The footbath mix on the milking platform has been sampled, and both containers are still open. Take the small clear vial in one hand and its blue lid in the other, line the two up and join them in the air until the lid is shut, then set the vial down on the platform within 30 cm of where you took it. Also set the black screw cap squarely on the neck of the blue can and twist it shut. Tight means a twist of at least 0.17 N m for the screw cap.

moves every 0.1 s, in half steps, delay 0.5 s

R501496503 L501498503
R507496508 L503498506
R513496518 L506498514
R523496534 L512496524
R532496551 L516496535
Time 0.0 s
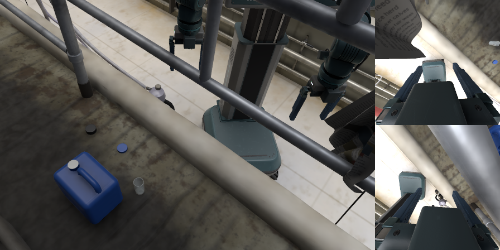C552 R510657430499600500400499493080e525594451 L597657384500600500400500492080e608594407

R533496549 L514496534
R525496535 L511496526
R514498521 L506498514
L503498506
hold
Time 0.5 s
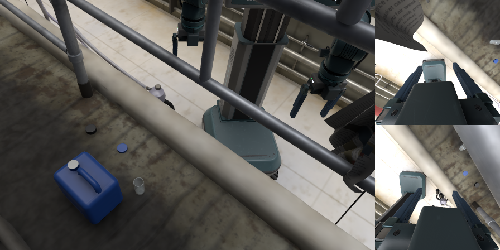C552 R513657435500600501400500493080e527594454 L599657387501600500400500492080e609594409

hold
hold
hold
hold
R503498504 L503498504
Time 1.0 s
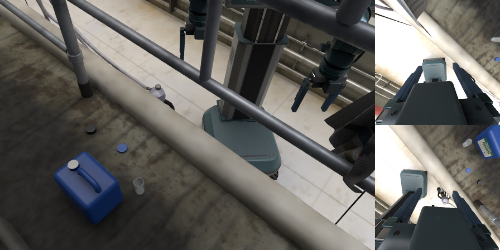C552 R517657441499600500400500493080e532594462 L601657392500600500400500492080e611594414

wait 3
R503500504 L503500504
R503506504 L503506504
R501514503e500516500 L502514501e500516500
R502522501e500524500 L502522501e500524500
R502528501e500532500 L501528503e500532500
R502536501e500536500 L501536503e500536500
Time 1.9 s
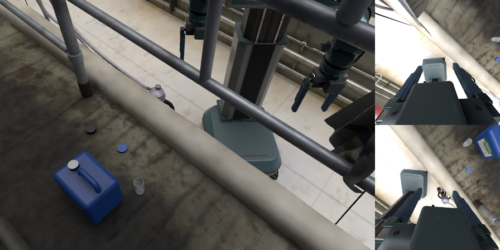C552 R517657441500600501400500493080e532594462 L601657392500600500400500492080e611594415

R501544503e500542500 L501544503e500542500
R501550503e502544501 L502550501e500544500
R503554504e502542501 L502554501e500542500
R503554504e502542501 L501554503e500542500
R502552501e500544500 L503552504e502544501
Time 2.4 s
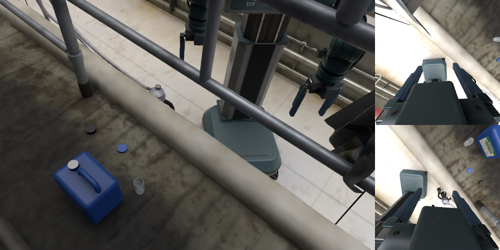C552 R518663441500600501400500493080e532599462 L601663392500600500400500492080e611599415

R502554501e500544500 L503554504e502544501
R502554501e500542500 L502554501e500542500
R501552503e500542500 L502552501e500542500
R501552503e500544500 L501552503e500544500
R501552503e500542500 L501552503e500542500
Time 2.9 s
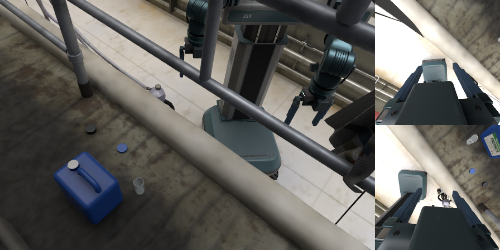C552 R518675441500600501400500493080e533611463 L601675392500600500400500492080e611611415

R501552503e500544500 L501552503e500544500
R502552501e500542500 L502554501e500542500
R502554501e502542501 L502554501e500542500
R502554501e502544501 L501554503e500544500
R501554503e502542501 L501554503e500542500
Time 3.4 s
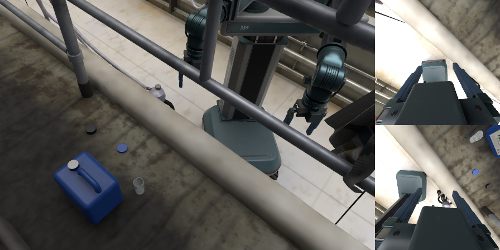C552 R518688441500600501400500493080e532624463 L601688392500600500400500492080e611624415

R503552504e502542501 L501552503e500542500
R503552504e502542501 L502552501e500542500
R502554501e500542500 L502554501e500542500
R502552501e500542500 L502552501e502542501
R501554503e500544500 L501554503e502544501
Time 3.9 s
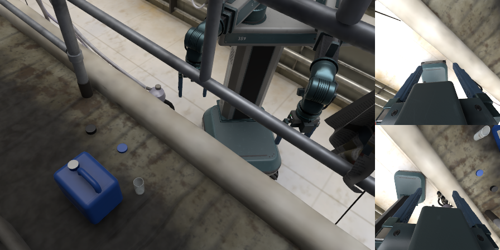C552 R518701441500600501400500493080e532636462 L601700392500600500400500492080e611636415

R501552503e500544500 L501552503e502544501
R502552501e500542500 L501552503e500542500
R502552501e500542500 L502552501e500542500
R501552503e500544500 L502552501e500544500
R501552503e500542500 L502552501e502542501
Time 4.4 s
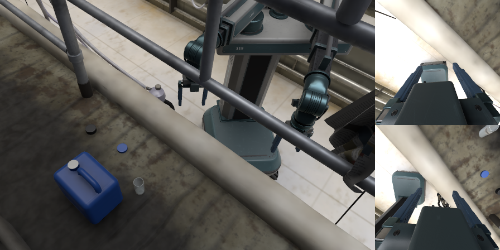C552 R518713441500600501400500493080e533649463 L601713392500600500400500492080e611649415

R502546501e500542500 L501546503e502542501
R502540501e500542500 L501540503e501542503
R502530501e500532500 L501530503e500532500
R501516503e500518500 L502516501e500518500
R501504503
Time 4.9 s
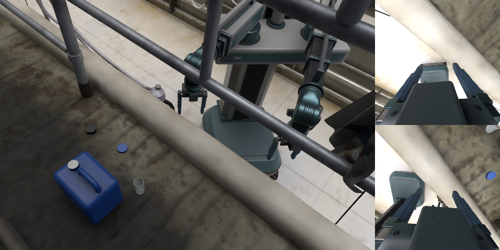C552 R518726441500600501400500493080e532661463 L601725392500600500400500492080e611661415

hold
hold
L501498503
hold
hold
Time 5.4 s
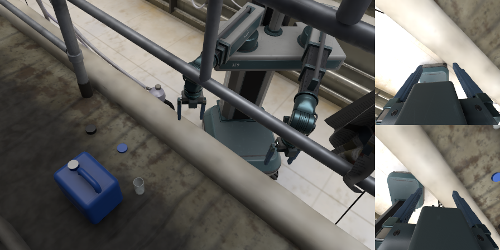C552 R518734441500600501400500493080e533671463 L601734392501600500400500492080e611671415

R491498495501506503500 L492498498498504504500
R477498488501516507500 L479498493498510508500
R456496477502528513500 L461496489496516512500
R440494471504538518500 L447494484494522515500
R432494467503542520500 L439494482493526519500
R429492463501544523500 L436492480493528519500
R427488462499544524500 L435490482490526520500
R428486460497544523500 L434486484490526520500
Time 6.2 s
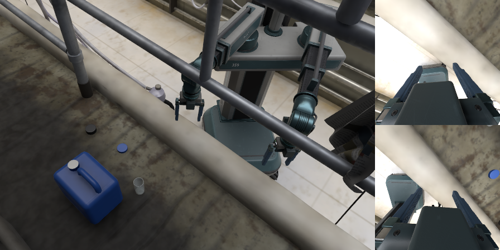C552 R514734439496600501400496502080e531671461 L598734391496600499400496497080e611671414

R428484460496544525500 L436486485490526520500
R430482461493544526500 L435484482488526519500
R433482461491542527500 L437482483488524519500
R433478461491540527500 L438480486488522519500
R432478458488540528500 L438480486485522519500
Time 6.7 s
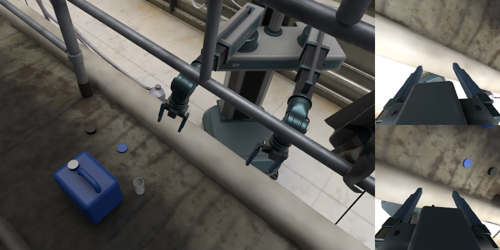C552 R494732429478597508412477540080e524671447 L580733385479598494404481522080e605671411

R434476457486538527500 L438478486485522519500
R436474458486538527500 L439476487486520518500
R437470456485536528500 L441474488485520517500
R437468456483534529500 L441472488484520519500
R440468455480534530497 L441470488484518519500
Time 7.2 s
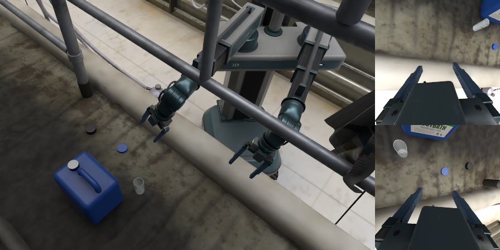C552 R475728417459590514443463573080e515671432 L562729381461592491417469546080e599671408

R441468454478534529500 L441470488482518518500
R442468452478534529490 L441468488482518518494
R447472450478534525500 L434462484478518520500
R455478447476534519492 L424456481473520522489
R464484443476538517500 L414448480469522525500
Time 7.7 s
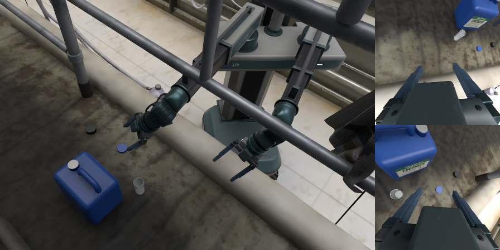C552 R458722406444581518478464591080e507671417 L546724377446583489432465564080e593671405

R470490441477542513492 L411442476467520525487
R472492441478542511500 L412438475464518526500
R474492441477540513496 L415436476464514526497
R476492442477538513500 L422438477465510525500
R479492444480536512500 L432442478467508521500
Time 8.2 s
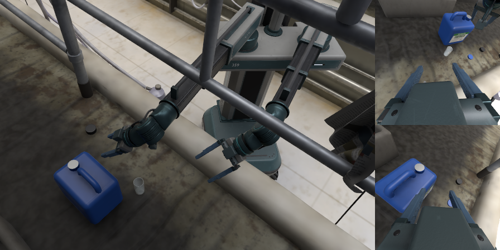C552 R442715390433570524520486597062e498671399 L525714372428568484454470584070e585671403

R485492459486528511500 L452454484475506514500
R491490475492518507500 L472468490484502510500
R497492492495508504500 L488480496493500505500
R500494500497502501500
hold
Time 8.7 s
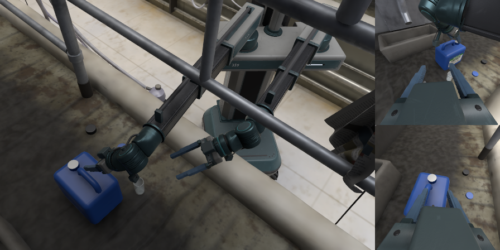C552 R434715375435568534553508585050e488671376 L503700365414545478471489595062e572671399

L503494504
hold
hold
hold
hold
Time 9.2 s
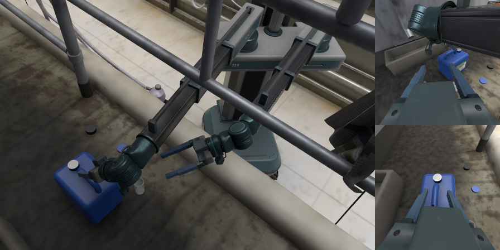C552 R432714368437567538564518575050e485671367 L495694362410535475473500596062e567671398

hold
R495504502496498495500
R488518501490498488500
R483530502483496480500 L501494503
R483536502479494476500
R487534504480494478500
R492526503482496482500
R495518502487496486500
R497510501489498490500
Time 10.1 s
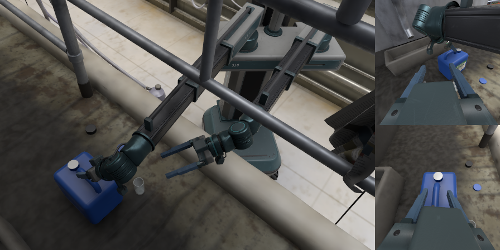C552 R429718368441573534564517575050e482671368 L495694362410535475473500596062e567671398

hold
hold
R502496501500498500500
R502496501500498500462
hold
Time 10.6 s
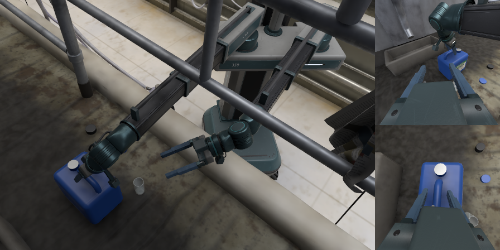C552 R426726368454587519564518575050e471671377 L495694362410535475473500596062e567671398

hold
hold
hold
hold
hold
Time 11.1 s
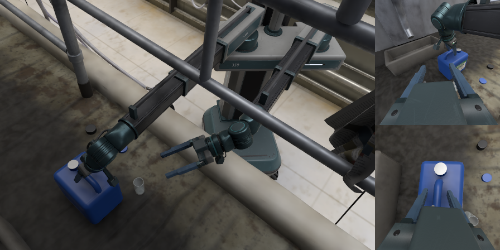C552 R426727369456588517564517575050e469671379 L495694362410535475473500596062e567671398

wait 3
R506496505
R513496509
R525496517
R535496523
R536494526
R530496525
R521496520
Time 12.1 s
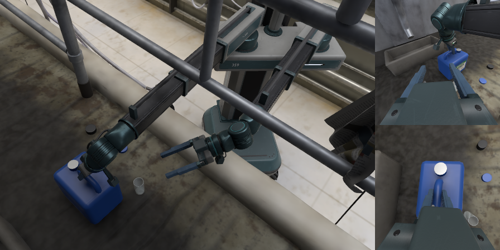C552 R426727368456588517564517575022e469671379 L495694362410535475473500596062e567671398

hold
hold
hold
R508494511501506498528
hold
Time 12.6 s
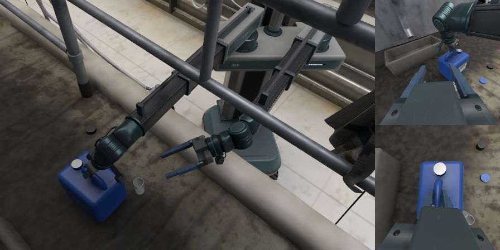C552 R430727371454588515562519577022e475671382 L495694362410535475473500596062e567671398

hold
hold
R504496505
hold
R502494501504502502500
R504488502506502505500
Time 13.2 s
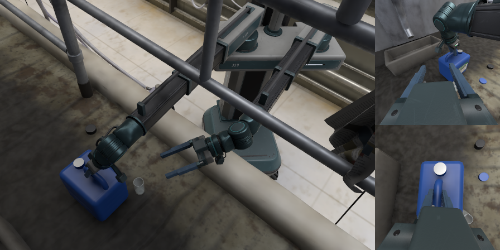C552 R431727371455588516562518576026e475671383 L495694362410535475473500596062e567671398

R508478502511502513500
R511466501517504520500
R514456498521506524500
R515450501522506527500
R507456504519500519500 L500496504
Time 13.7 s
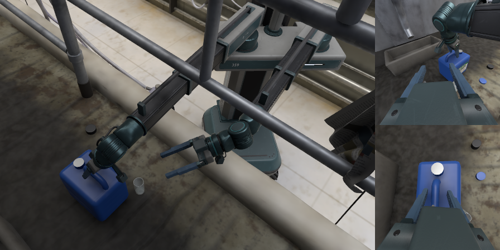C552 R432726372455587519564517575050e475671382 L495694362410535475473500596062e567671398

R489472512518492509500 L499496506500502500500
R467492521513482496500 L495496509
R446514531507470481500 L492494512500502500500
R436524537504464475500 L488494514500504500500
R433524537501462476500 L488494514500504500500
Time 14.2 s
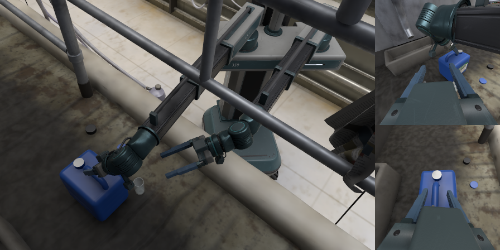C552 R435717372440573534564517575050e485671373 L495694362410535475473500596062e567671398

R436520537499460479500 L489494512500504500500
R437516539498460483500 L491494513498504499500
R436510541496460487500 L490496515498504499500
R439506540496460491500 L488496514500504500500
R439502543497460494500 L489494512500504500500
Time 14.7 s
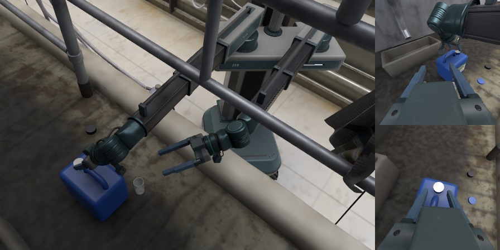C552 R422720379442577527544503590050e476671381 L493694365409535478476500597062e565671399

R441496544495462497500 L491494513500504500500
R440490546495464502500 L490496515500504500500
R441486548495466506500 L490496515500504500500
R449488550495466504500 L491496513
R469492547499468502500 L492494512500502500500
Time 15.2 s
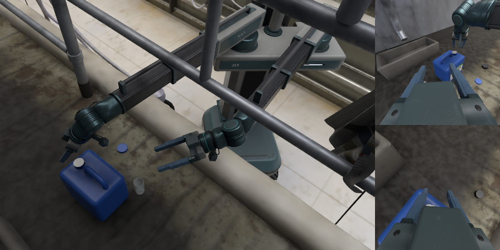C552 R404725390447585503508501600050e457671403 L489694368408535481480500598062e562671399

R492500541504470497503 L493494510500504500500
R516508535507472490500 L495496509
R521510524507478490500 L496496507
R513502514504490493500
hold
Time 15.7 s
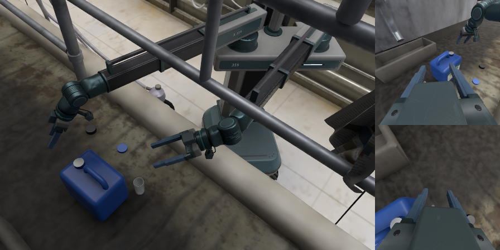C552 R389724401448584484477505597050e443671427 L486694371408535483482500598062e560671400

R502496501500500500500
R502496501 L504496502
hold
hold
hold
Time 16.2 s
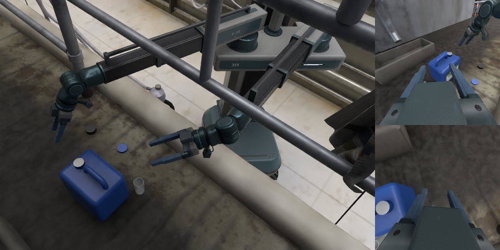C552 R390726409457588477457503590053e439671437 L484694373408535485484500599062e558671401

hold
hold
R501494503
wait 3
R516502513504488493500 L500494504
R533510524506474488503 L496494507500502500500
R541510526504468484500 L495494509
R543506522502466483500 L496496507500502500500
R541504521501466485500 L496496507
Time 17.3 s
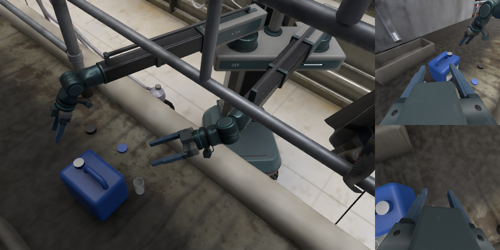C552 R390727409457587477457503590053e439671437 L485694373408535485484500599062e559671401

R541500521500464487500 L496496507500502500500
R542496519498464487500 L498496508
R543494518495464488500 L497494510500502500500
R542490515492462489503 L495494509
R542488515489462490504 L496496507500502500500
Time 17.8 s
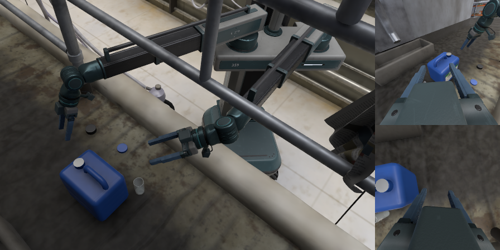C552 R398730414473592473439505579056e438671444 L483694374407535486485500599062e558671401

R541484517487462491500 L496496507
R542482515486462493505 L496496507500502500500
R542478515483462493500 L495496509
R542474515480462494506 L495496509499502502500
R540472514479462498500 L498494508
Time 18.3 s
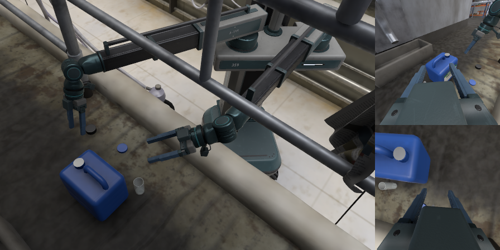C552 R409730418495593464417516553056e436671453 L482694375407535488487500599062e557671402

R540470514478462500507 L496496507500502500500
R539466516476462499500 L496496507
R538464518473462500500 L496496507500502500500
R537460519471464503500 L498496508
R537458519469464504500 L498496508500502500500
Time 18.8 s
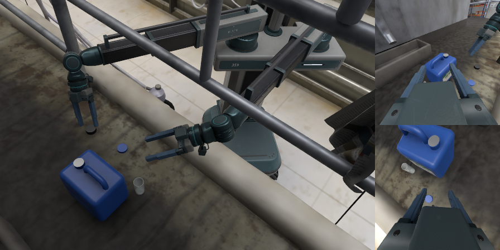C552 R420726422517586453405527516056e434671462 L480694377407535489489500599062e555671402

R536456518468464506503 L496494507
R533456519468466506500 L496494507500502500500
R534454522467468508500 L496496507
R529456522467472508500 L497496505498502499500
R522466518475478505500 L500496504
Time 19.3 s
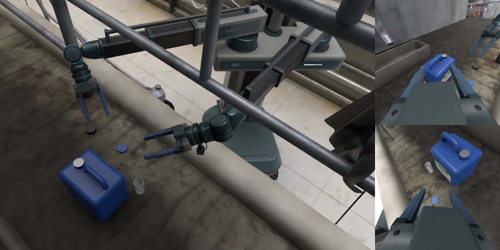C552 R431718426535574442406525475063e433671471 L479694379407535491490500600062e554671403

R514476512482486504500 L500496504
R508486506
R504492505497498501500
hold
hold
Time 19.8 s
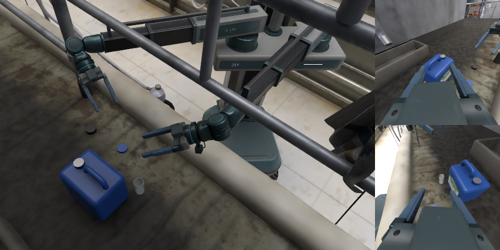C552 R439708431550557435419506442066e433671480 L478694380407535492492500600062e553671403

R502496501
R502500501e496506498 L504500502e499506497
R502510501e496516498 L504510502e499516497
R502520501e496526498 L502520501e499526497
R502528501e496534498 L502530501e496534498
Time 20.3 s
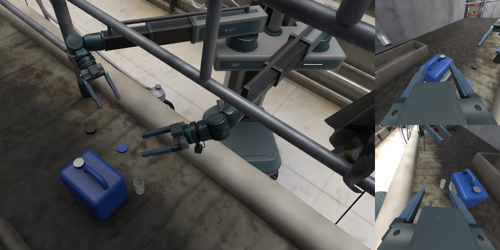C552 R441705433554553434423500437066e433671481 L477694380407535492492500600062e553671403

R502536501e496540498 L501538503e496540498
R501544503e499542497 L501544503e496542498
R501552503e500544496 L502552501e495544497
R502550501e500544496 L502550501e495544497
R502544501e499542497 L501544503e496542498
R502544501e498544499 L501544503e498544499
